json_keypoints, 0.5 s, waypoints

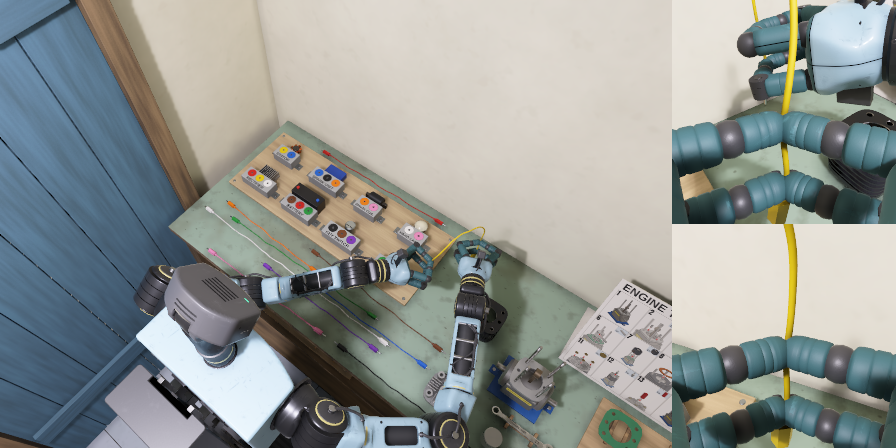R 722 -242 203, 90 38 -21, 39 -92 0, 0, tips 19 -4 108, 19 7 109, -19 5 110, -19 -4 110. L 592 -182 205, 77 -60 -21, -61 -79 0, 0, tips 19 5 109, 19 -6 110, -19 -5 110, -19 5 110. Base. Camera -23 -397 1408, 39 35 -85, 63 -78 -3
{"right": {"points": [614.3, -286.9, 228.4, 718.5, -232.3, 202.8, 726.2, -250.8, 202.9], "thumb": [18.6, -3.9, 108.4], "index": [18.6, 6.5, 108.8], "middle": [-18.6, 5.2, 110.1], "ring": [-18.6, -4.5, 109.7]}, "left": {"points": [499.0, -110.2, 230.5, 585.4, -190.1, 205.0, 597.7, -174.3, 205.1], "thumb": [18.6, 4.7, 109.5], "index": [18.6, -6.3, 109.5], "middle": [-18.6, -4.9, 109.7], "ring": [-18.6, 5.5, 110.5]}, "base": [0.0, 0.0, 0.000]}

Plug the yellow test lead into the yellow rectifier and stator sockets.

{"right": {"points": [615.1, -287.7, 227.8, 720.1, -234.1, 203.1, 727.7, -252.6, 203.2], "thumb": [18.6, 5.1, 101.5], "index": [18.6, -8.4, 96.9], "middle": [-18.6, -9.7, 96.1], "ring": [-18.6, 10.5, 96.8]}, "left": {"points": [499.4, -111.8, 228.3, 586.1, -191.6, 203.4, 598.3, -175.8, 203.5], "thumb": [18.6, -5.3, 100.5], "index": [18.6, 8.8, 96.5], "middle": [-18.6, 10.1, 95.7], "ring": [-18.6, -10.6, 95.5]}, "base": [-0.1, -0.1, 0.000]}
